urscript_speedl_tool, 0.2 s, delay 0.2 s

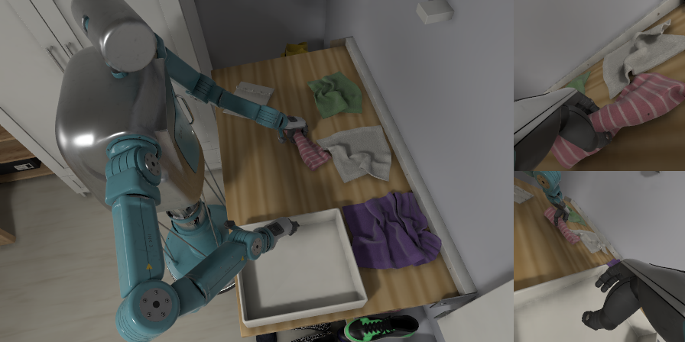R -37 978 395, -1 99 10, 82 -5 58, 50, tips 15 14 124, 21 79 125, 4 80 125. L 46 1110 858, 5 100 -1, -84 4 -54, 22, tips 15 -30 124, 21 -66 125, 4 -68 125. Base. Camera 1915, -9 84 54, 99 11 0

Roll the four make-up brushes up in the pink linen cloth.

speedl(in_tool([0.000, 0.000, 0.000, 0.00, 0.00, 0.00]), a=5) # right
rq_move(120) # right
set_thumb([0.000, 0.000, 0.000]) # right
set_index([0.000, 0.000, 0.000]) # right
set_middle([0.000, 0.000, 0.000]) # right
speedl(in_tool([0.000, -0.002, -0.015, 0.06, 0.01, 0.00]), a=5) # left
rq_move(242) # left
set_thumb([0.000, 0.000, 0.000]) # left
set_index([0.000, 0.006, 0.004]) # left
set_middle([0.000, 0.000, 0.000]) # left
set_base([0.000, 0.000, 0.00])
